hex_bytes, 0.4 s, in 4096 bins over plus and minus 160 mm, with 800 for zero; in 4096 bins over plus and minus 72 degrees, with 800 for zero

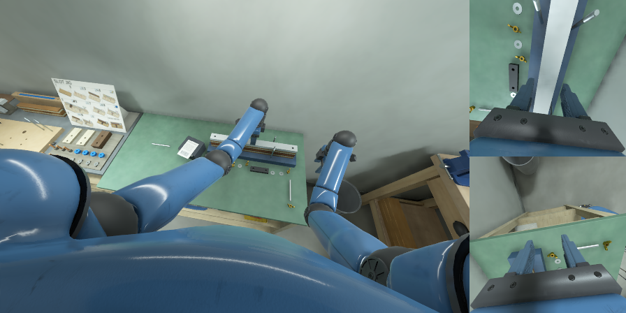R 433 722 368, 0 100 0, -17 0 -99, 54. L 105 701 528, 0 100 0, 17 0 98, 54. Base. Camera 854, 0 86 51, 100 0 0

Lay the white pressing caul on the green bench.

8008008008008008006E37D27F497F80080080E6E2800800800
